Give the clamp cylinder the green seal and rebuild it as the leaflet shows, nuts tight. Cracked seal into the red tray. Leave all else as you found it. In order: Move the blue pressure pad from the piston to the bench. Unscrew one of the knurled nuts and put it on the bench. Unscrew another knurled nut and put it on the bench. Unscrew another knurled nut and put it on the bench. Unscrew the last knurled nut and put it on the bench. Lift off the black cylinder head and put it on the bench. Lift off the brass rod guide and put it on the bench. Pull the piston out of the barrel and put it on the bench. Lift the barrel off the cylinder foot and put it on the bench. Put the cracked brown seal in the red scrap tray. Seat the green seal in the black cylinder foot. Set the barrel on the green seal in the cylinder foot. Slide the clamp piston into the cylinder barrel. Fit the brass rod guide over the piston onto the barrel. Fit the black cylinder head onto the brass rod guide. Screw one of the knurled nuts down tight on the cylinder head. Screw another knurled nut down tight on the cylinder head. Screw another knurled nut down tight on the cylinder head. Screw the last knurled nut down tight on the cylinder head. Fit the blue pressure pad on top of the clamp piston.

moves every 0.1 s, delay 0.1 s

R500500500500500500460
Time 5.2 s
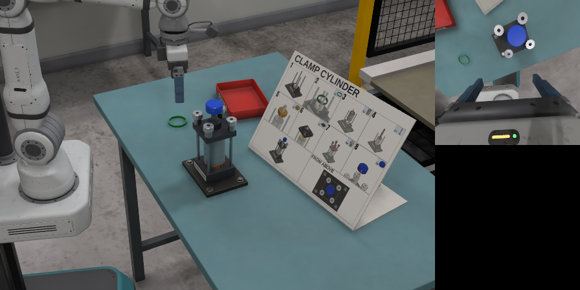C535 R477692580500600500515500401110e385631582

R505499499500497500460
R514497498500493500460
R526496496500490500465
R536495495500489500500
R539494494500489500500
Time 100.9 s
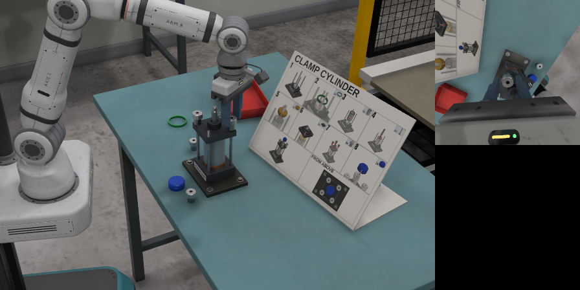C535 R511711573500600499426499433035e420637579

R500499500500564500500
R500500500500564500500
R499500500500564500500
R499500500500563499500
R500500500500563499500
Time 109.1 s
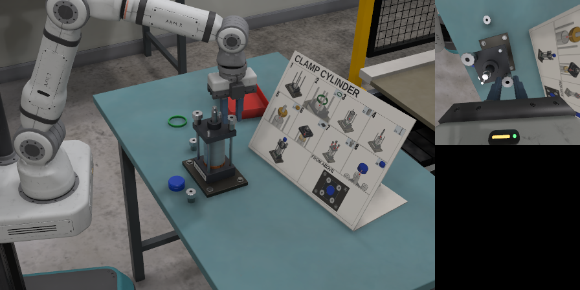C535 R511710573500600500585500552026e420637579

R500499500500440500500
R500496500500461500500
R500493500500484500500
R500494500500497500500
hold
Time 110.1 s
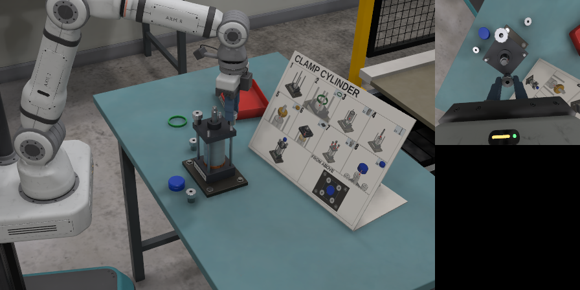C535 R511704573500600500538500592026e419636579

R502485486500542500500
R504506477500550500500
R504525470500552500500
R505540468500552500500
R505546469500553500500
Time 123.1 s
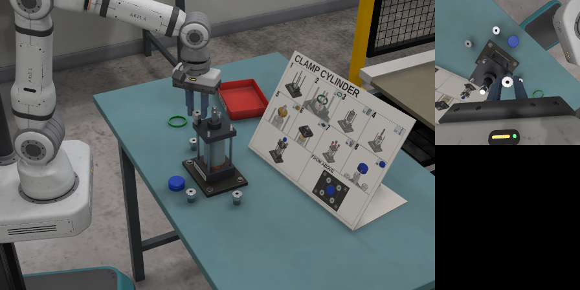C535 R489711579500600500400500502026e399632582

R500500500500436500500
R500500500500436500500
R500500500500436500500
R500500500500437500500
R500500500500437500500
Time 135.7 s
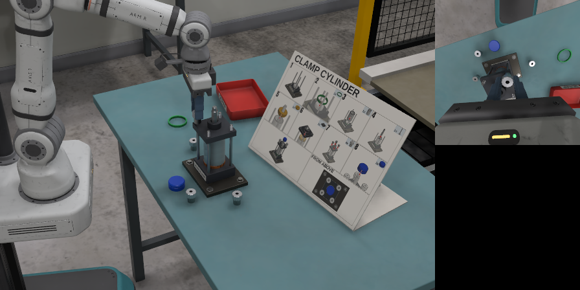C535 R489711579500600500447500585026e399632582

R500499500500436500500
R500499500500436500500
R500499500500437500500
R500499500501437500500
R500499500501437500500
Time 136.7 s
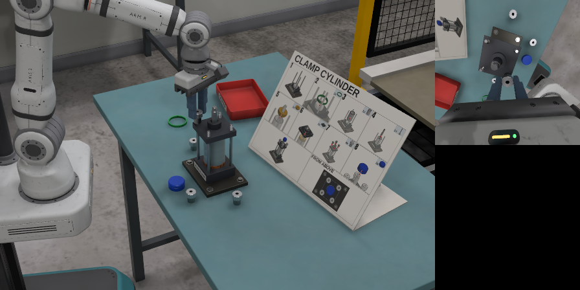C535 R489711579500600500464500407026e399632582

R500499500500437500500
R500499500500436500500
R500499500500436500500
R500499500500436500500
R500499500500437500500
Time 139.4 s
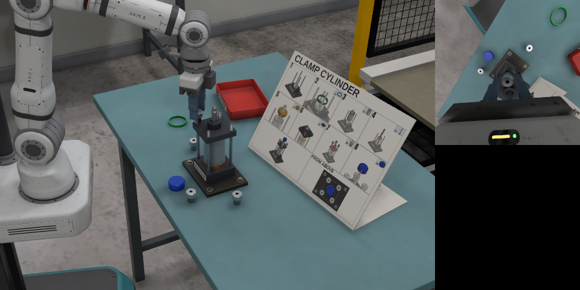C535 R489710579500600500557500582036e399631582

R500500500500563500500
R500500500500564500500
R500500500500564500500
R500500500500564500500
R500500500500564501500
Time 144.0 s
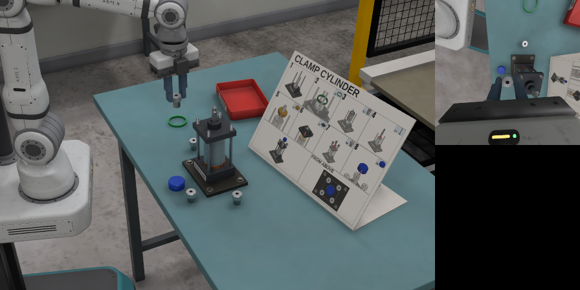C535 R473707580500600500596500529026e382631582

R489558501500553500500
R493559500500553500500
R495559500500553500500
R497558500500553500500
R498553500500553500500
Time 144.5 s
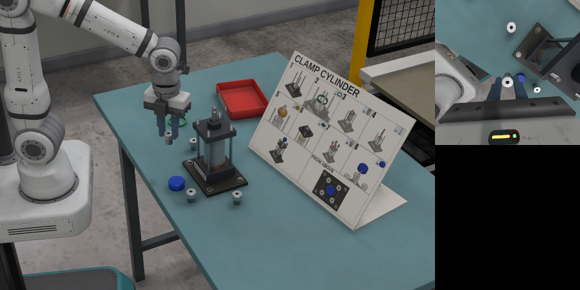C535 R470734580500600500585500448026e389631582

R499546500500550500500
R500535500500536500500
R500525500500521499500
R500514500
R500505500500503500500
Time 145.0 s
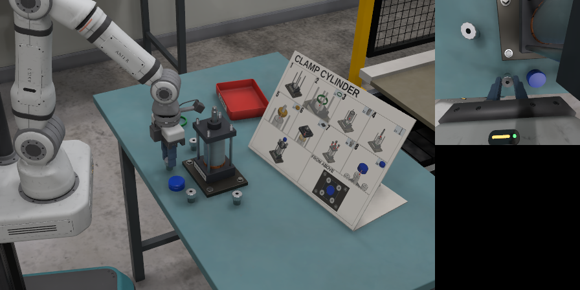C535 R470750580500600500546500411026e399632582

hold
hold
R500499500500499500511
hold
R500500500
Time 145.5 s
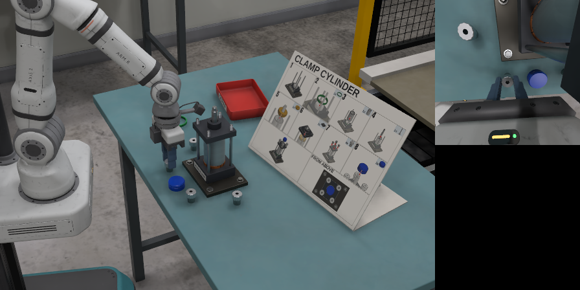C535 R470750580500600500546500411037e399632582

hold
hold
hold
R500487500
R501472500500500500540
R503457499500500499540
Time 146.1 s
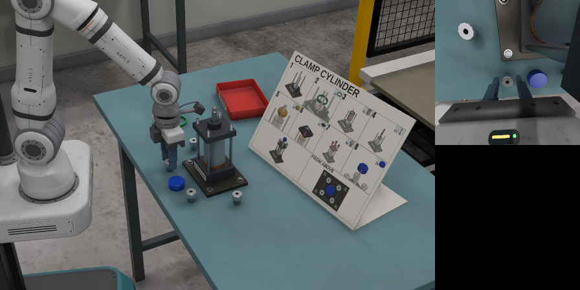C535 R470745580500600500546500411037e396631582

R506450499500500500540
R512447498500501500540
R517448497500501500540
R524451496500500500540
R530454496500500501536
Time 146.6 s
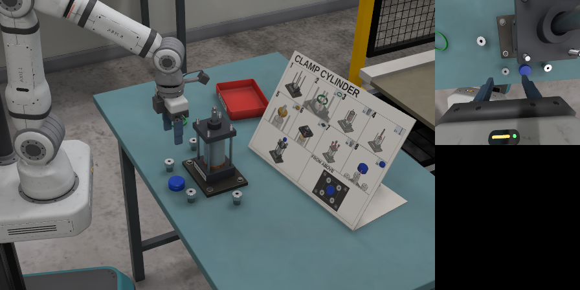C535 R475722579501600500546500411071e389631582

R538460495
R542468494
R542484494
R538501494
R528520496
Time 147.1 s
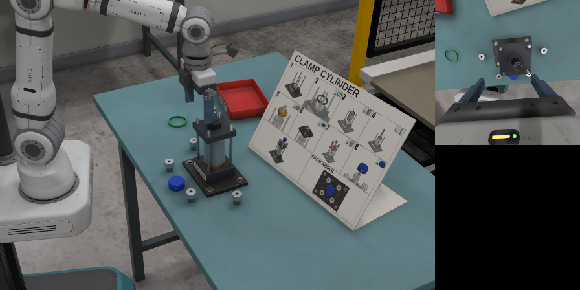C535 R494707577499600500546500411102e405633581

R516532498
R505532499
R501525500
R500513500
R500505500
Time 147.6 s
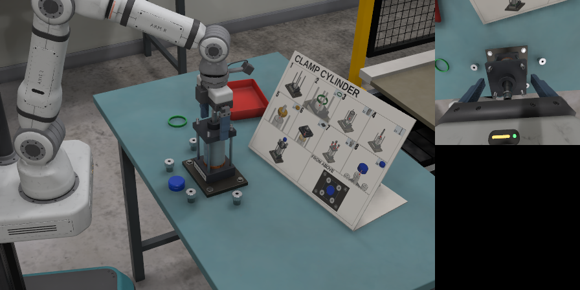C535 R500720576499600500546500411102e412634580

hold
R500500500500500499468
hold
hold
hold
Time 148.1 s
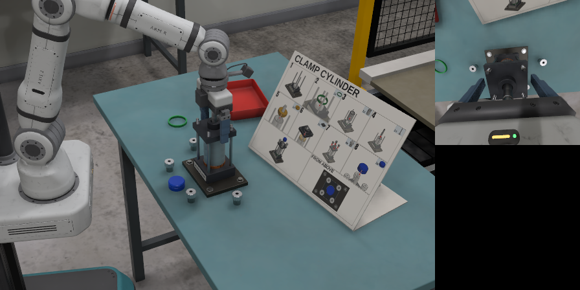C535 R500720576500600500546500411089e411634580

hold
hold
hold
hold
R500485500
R500469500
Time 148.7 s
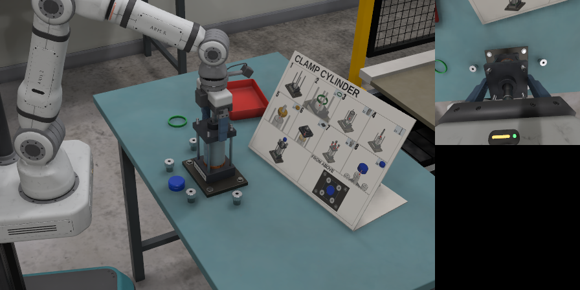C535 R500720576500600500546500411084e411634580

R500451500
R499443500
R497442501
R493451505
R485471512
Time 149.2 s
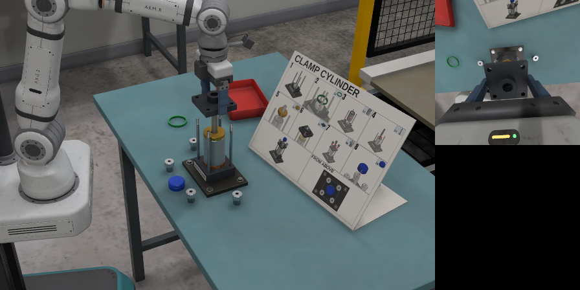C535 R499694577500600500546500411084e406633581

R476494520
R469518525
R467533526
R468543525
R470546523
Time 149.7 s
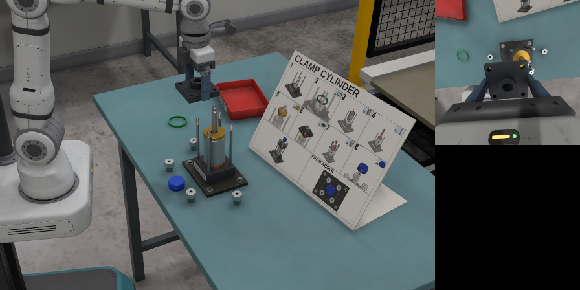C535 R486700587501600500546500411084e393631582

R471547522
R472548521
R474549521
R475550520
R477551518
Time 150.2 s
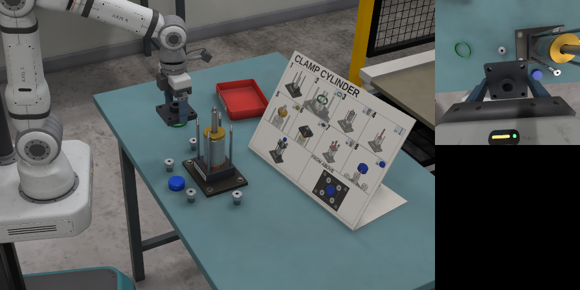C535 R472726598501600500546500411084e388631583

R478552517
R483549513
R488544510
R493534505
R497524502
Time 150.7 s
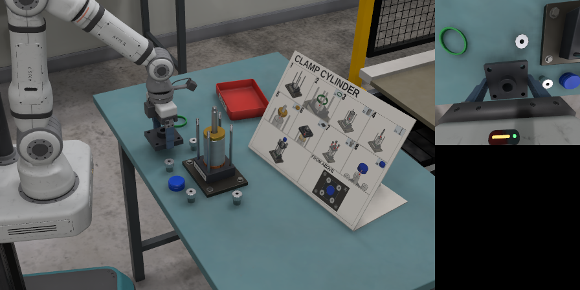C535 R463751604500600500546500411084e397631585

R499512500
hold
hold
R500500500500500500518
hold
hold
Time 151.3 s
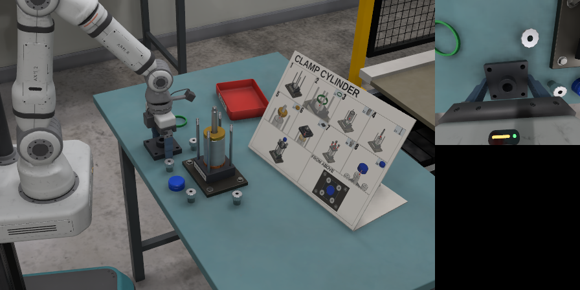C535 R463755605500600500545500411086e399632586

hold
hold
hold
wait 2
R500487500
R501473499500500500473
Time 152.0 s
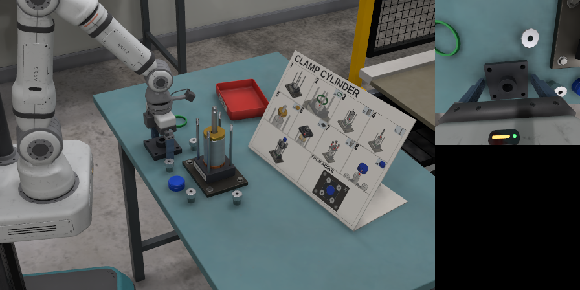C535 R463755605500600500545500411102e398631586

R503458497
R507451494
R513447491
R516448487
R520450484
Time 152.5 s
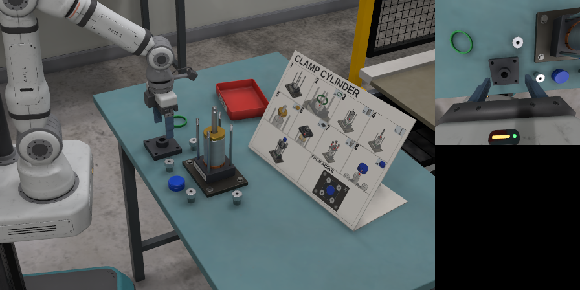C535 R466733602501600500546500411075e386631582

R522452483
R524453481
R526454480
R529456478
R531459476
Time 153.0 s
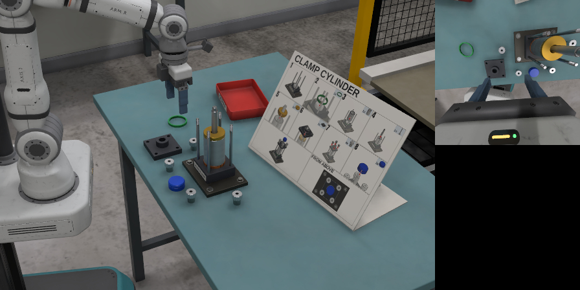C535 R479706592500600501545500411075e389631582

R534465473
R535473472
R535493473
R531513476499499501500
R523534482
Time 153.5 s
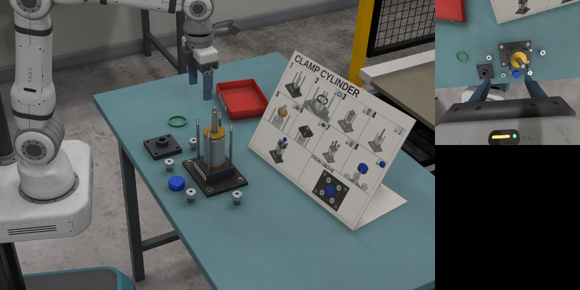C535 R494697580500600500546500411075e404632581

R515546489
R507549495
R503545497
R501535499
R500525499
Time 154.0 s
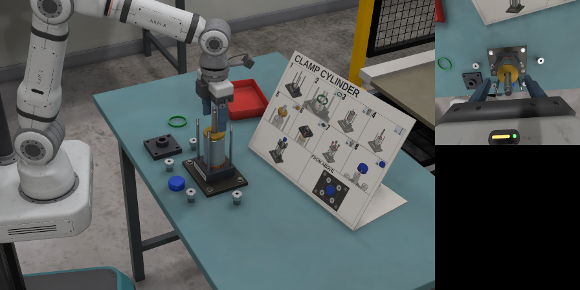C535 R500720576499600500546500411075e412634580

R500513500
hold
hold
R499499500500500499467
hold
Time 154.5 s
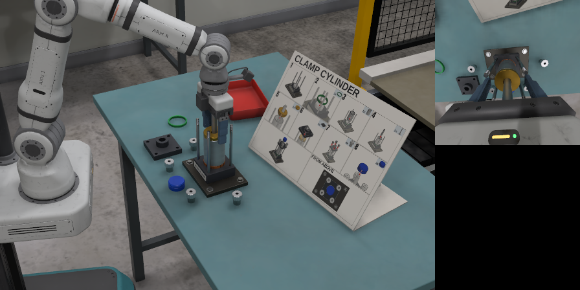C535 R500723576499600500546500411075e413634580

hold
hold
hold
hold
hold
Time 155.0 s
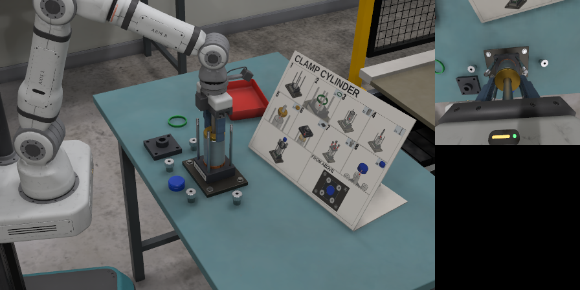C535 R500723576500600500546500411056e412634580

hold
R500486500
R500471500
R500453500
R500445500
R500444499
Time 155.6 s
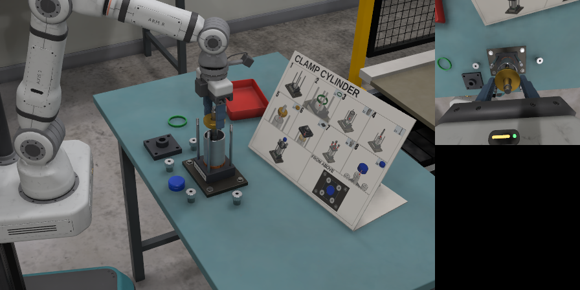C535 R500707576500600500546500411056e409633581

R500451497
R500467489
R501486479
R501510468
R501529462
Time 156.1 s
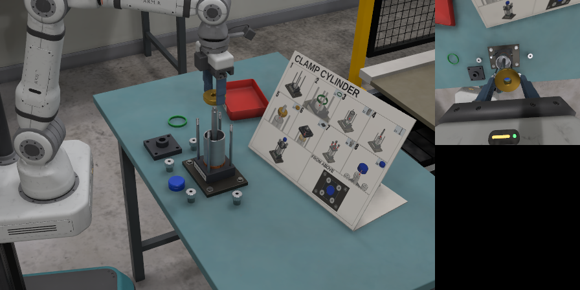C535 R500696566500600500546500411056e408633579

R501541461
R501545463
R501547465
R500549467
R500549469
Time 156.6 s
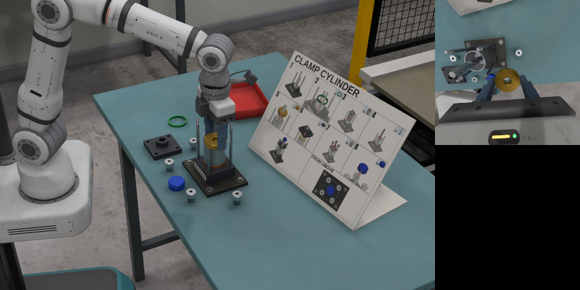C535 R501718550500600500546500411056e415635574

R500550470
R501551472
R501551474
R500548480
R500543487
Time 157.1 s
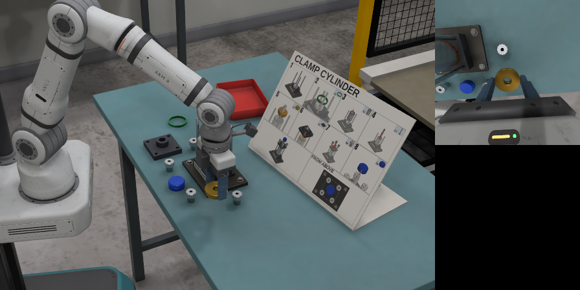C535 R502746536500600500546500411056e426641566

R500533493
R500523498
R499512500
hold
hold
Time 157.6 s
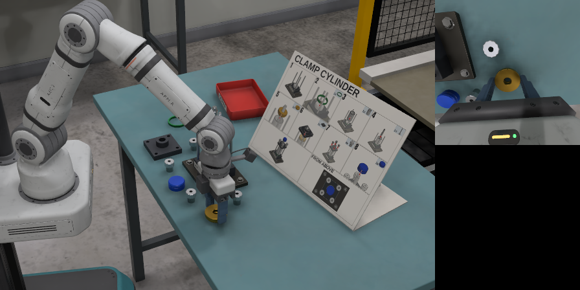C535 R502754535500600500546500411056e430643563

hold
hold
R500501500500500500519
hold
hold
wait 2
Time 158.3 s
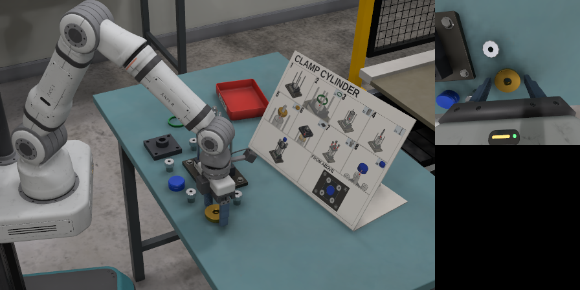C535 R502754535500600500546500411075e431643563

hold
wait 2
R500486500
R500471501500500500463
R500455505
R499448509
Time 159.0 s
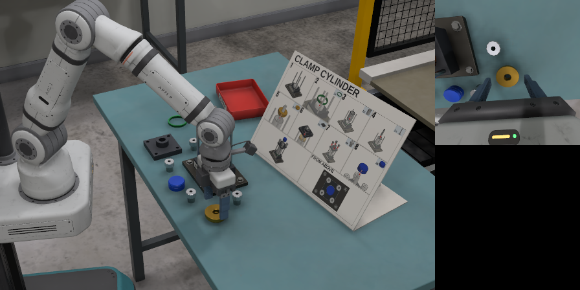C535 R502742536500600500546499411060e426641565

R500445515
R499445520
R500448525
R499450530
R499453534
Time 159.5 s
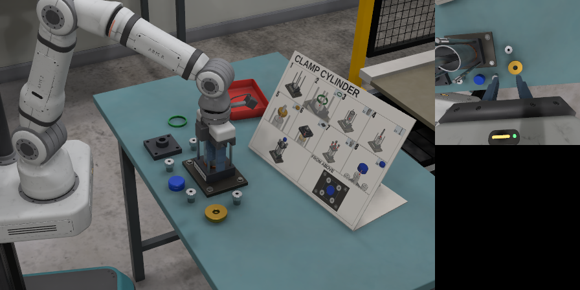C535 R501717546500600499546499411038e415636573

R499455537501501501500
R499458540
R499462542
R498468543
R499478541
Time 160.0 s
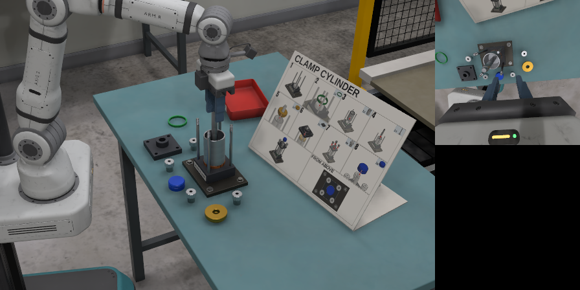C535 R500697566500600500545500411038e409633579

R499498532
R500518522
R500534510
R500540503
R500536500
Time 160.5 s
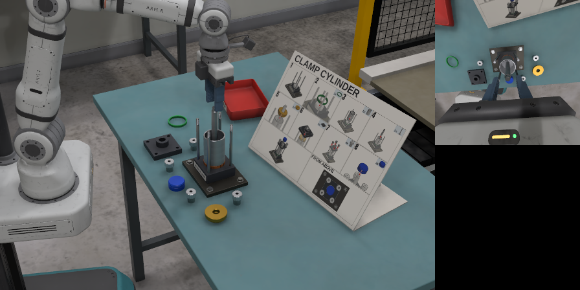C535 R500708576499600500545500411038e409633581

R500526500
R500514500
hold
hold
R500499500500500500462
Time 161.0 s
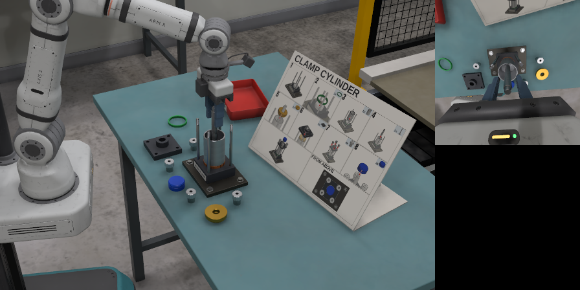C535 R500713576499600500545500411038e410634581

hold
hold
hold
hold
hold
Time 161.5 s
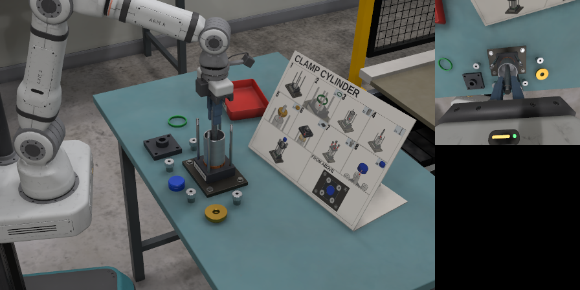C535 R500713576499600500545500411016e410634581

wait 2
R500486500
R500470500
R500453500
R500444500
R502439498
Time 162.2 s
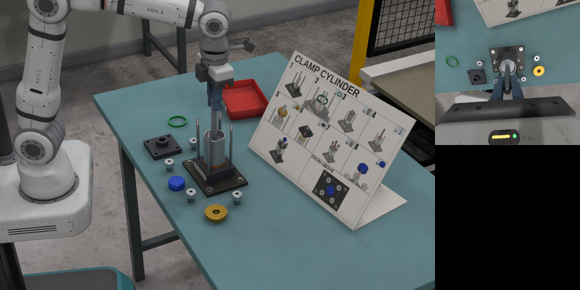C535 R500697576499600500545501411016e408633581

R506442495
R516454487
R527469479
R536494472
R539516469
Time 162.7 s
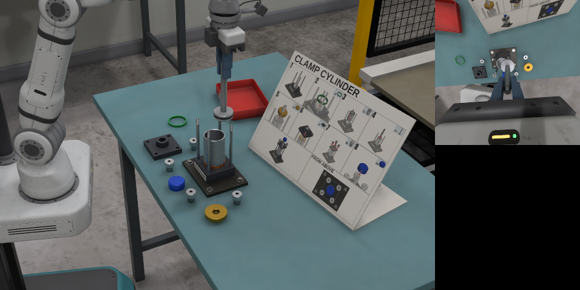C535 R510678569499600500546501411016e420637578

R536534471
R531542475
R525549480
R520553484
R515556488
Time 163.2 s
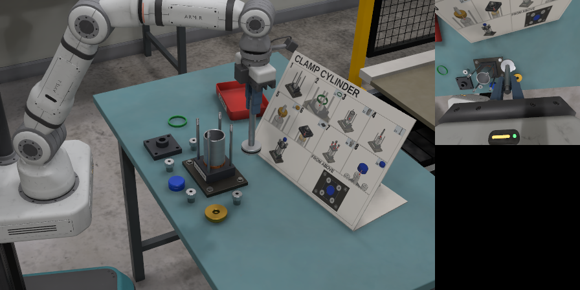C535 R526702556499600500545501411016e434644573

R510556491
R505552495
R502546498
R501534500
R500524500
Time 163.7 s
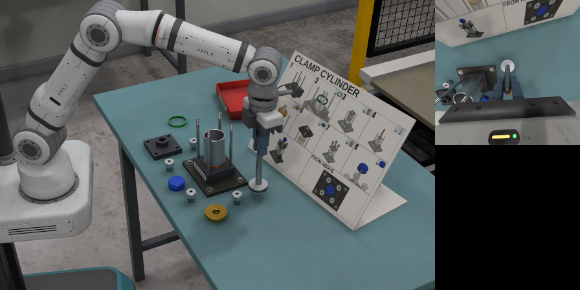C535 R528724554499600500545500411016e439647571

R500513500
R499504500
hold
hold
R499501500500500500522
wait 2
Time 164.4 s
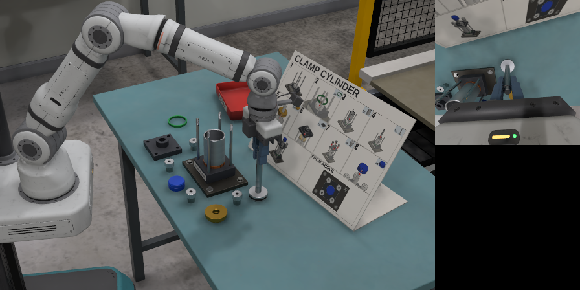C535 R528727554500600500545500411016e440647571

R500501500
hold
hold
hold
hold
R500487500500500500537
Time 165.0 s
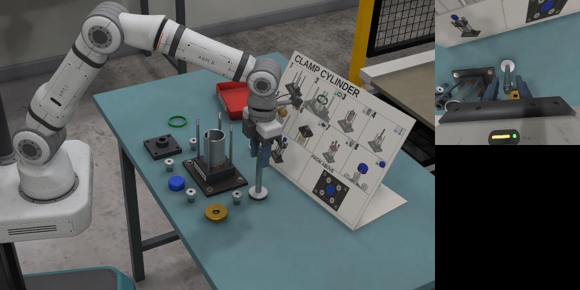C535 R528727554500600500545500411038e440648571

R500472500
R499457500
R496451502
R487455510
R476465520
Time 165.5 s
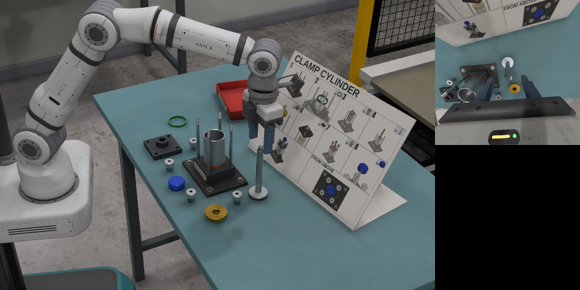C535 R528710555500600500545500411069e435645572

R465482529
R459496532
R457509533
R459518532500499500500
R467531527
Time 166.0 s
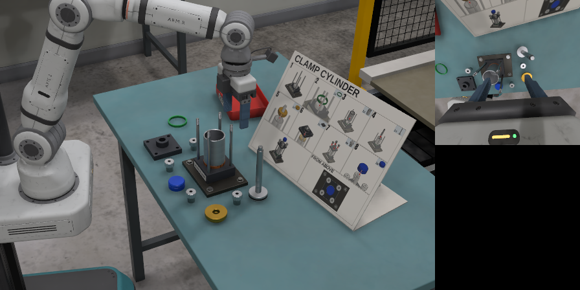C535 R507707571500600500546500411075e416635579

R475540520
R486544510
R495542504
R499535501
R500525500
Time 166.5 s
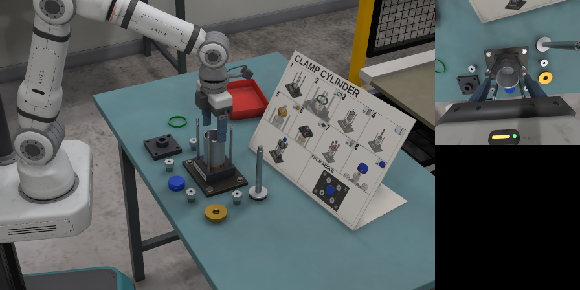C535 R500726576500600500546500411075e414635580

R500513500
hold
hold
R500499500500500500467
hold
hold
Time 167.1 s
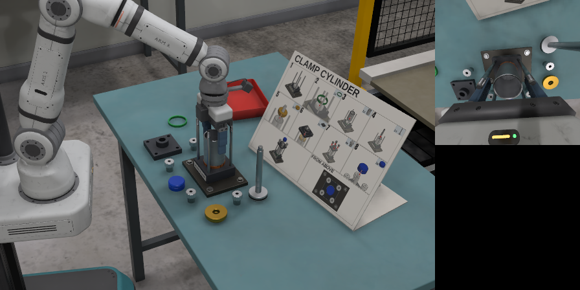C535 R500731576500600500546500411074e415635580

hold
hold
hold
hold
hold
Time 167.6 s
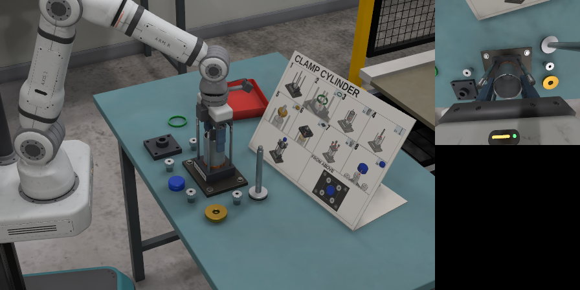C535 R500731576500600500546500411056e415635580

R500486500
R500471500
R499455500
R499447500
R500442500
